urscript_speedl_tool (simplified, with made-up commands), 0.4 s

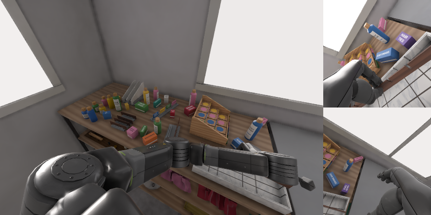R 504 195 227, 0 100 0, 67 0 74, 96, tips 15 -12 123, 21 106 124, 4 106 125, -13 107 122, -28 104 102. L 360 528 297, -19 96 21, -49 9 -87, 0, tips 14 -38 124, 23 -51 126, 5 -53 125, -10 -43 56, -22 -42 51. Base. Head 42 36. Camera 643, -1 60 80, 100 1 0

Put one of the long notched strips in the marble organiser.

right: speedl(in_tool([0.003, 0.000, 0.000, 0.00, 0.00, 0.00]), a=5)
right: rq_move(0)
right: set_thumb([0.000, 0.000, 0.000])
right: set_index([0.000, 0.000, 0.000])
right: set_middle([0.000, 0.000, 0.000])
right: set_ring([0.000, 0.000, 0.000])
right: set_little([0.000, 0.000, 0.000])
left: speedl(in_tool([0.015, 0.004, 0.044, 0.00, 0.01, -0.03]), a=5)
left: rq_move(255)
left: set_thumb([0.000, 0.000, 0.000])
left: set_index([0.000, 0.000, 0.000])
left: set_middle([0.000, 0.000, 0.000])
left: set_ring([0.000, 0.000, 0.000])
left: set_little([0.000, 0.000, 0.000])
set_base([0.000, 0.000, 0.000])
set_head([0.00, 0.00])
